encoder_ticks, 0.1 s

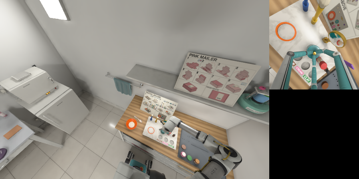R joints 86 47 -108 109 -114 68 -45, 495 -164 84, 24 -3 -97, 39 -91 13, 9, tips 0 -10 199, 11 6 199, -9 5 199. Torso joints 441. Base. Camera 55 20 1165, 62 25 -74, 36 -93 -1
3032,2581,824,3287,748,2822,1539,9,0,-10,199,11,6,199,-9,5,199,441,0,0,2048

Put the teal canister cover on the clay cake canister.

3025,2578,822,3279,746,2816,1536,0,0,-3,197,-1,-1,195,3,-1,195,441,0,0,2048
